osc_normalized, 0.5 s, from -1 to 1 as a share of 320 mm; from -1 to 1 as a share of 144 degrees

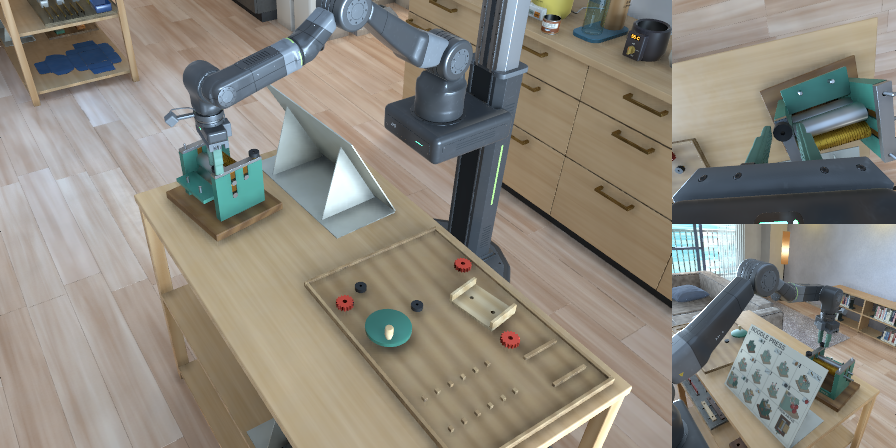R 781 24 187, 0 1 -100, -11 -99 -1, 35. Base. Camera 1239 1306 1073, -41 -66 -63, -85 53 0

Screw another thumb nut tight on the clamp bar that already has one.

[-0.001, 0.001, 0.000, -0.001, -0.001, 0.437, 0.37, 0.000, 0.000, 0.000]
